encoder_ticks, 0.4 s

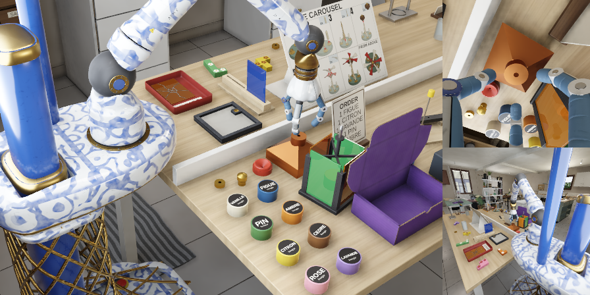R joints 11 40 -15 95 13 46 56, 519 -192 130, 0 -1 -100, 4 -100 1, 63, tips 0 -40 146, 35 20 147, -34 20 146. Torso joints 584. Base. Camera -476 -1129 1043, 49 64 -60, 80 -60 2
2176,2503,1873,3134,2194,2572,2682,63,0,-40,146,35,20,147,-34,20,146,584,0,0,2048

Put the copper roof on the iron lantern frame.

2180,2524,1879,3136,2201,2549,2677,54,0,-35,146,31,17,147,-30,18,146,584,0,0,2048
